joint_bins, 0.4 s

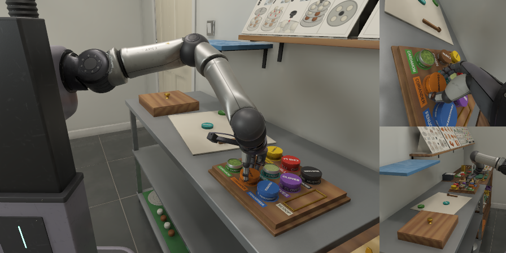R joints 146 72 -116 89 -78 88 44, -58 -588 53, 1 0 -100, 84 -55 1, 47, tips 13 10 105, 20 69 105, 5 69 105, -8 36 47. Torso joints 708. Base. Camera -619 -427 416, 92 1 -38, 1 -100 0

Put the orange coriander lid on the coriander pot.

127 126 126 129 127 130 129 168 127 116 129 129 136 128 128 135 128 128 128 128 128 128 128 128
